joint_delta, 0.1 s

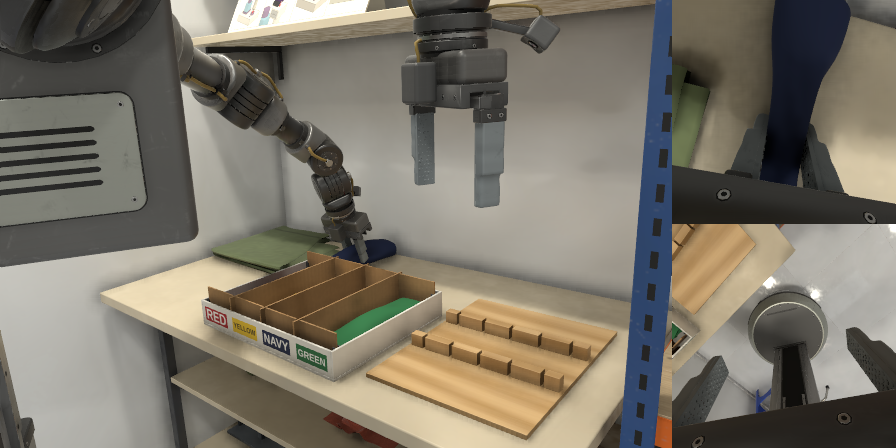R joints 135 1 -126 126 -38 19 -151, 382 -61 1151, 0 0 -100, 0 -100 0, 110. L joints 65 56 -110 46 -30 5 -58, 543 697 829, 32 19 -93, 51 -86 0, 28. Torso joints 855. Base. Camera 114 -545 1259, 28 92 -26, 95 -31 -6

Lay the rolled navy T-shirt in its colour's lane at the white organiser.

R501501500502500499501500 L561550504587449462494493 B500500500
